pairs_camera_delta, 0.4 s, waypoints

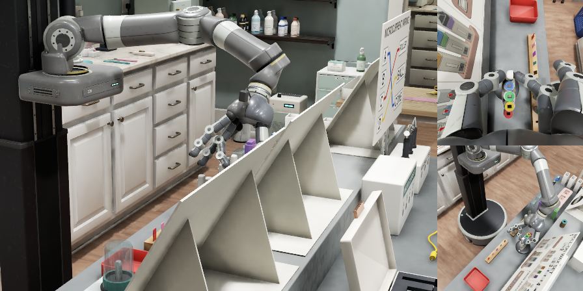R 38 41 1745, -32 90 -29, -90 -19 40, 17, tips 0 -22 175, 30 95 176, 0 18 177, -30 95 176. Camera 1536, 2 -96 -27

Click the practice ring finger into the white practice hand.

position x=+0 y=-6 z=-2 rotation rx=+0.1 ry=+0.0 rz=+0.0 grip=+23 thumb thumb_x=+0 thumb_y=-10 thumb_z=+1 index index_x=+0 index_y=+21 index_z=-12 middle middle_x=+0 middle_y=+12 middle_z=+1 ring ring_x=+0 ring_y=+21 ring_z=-12
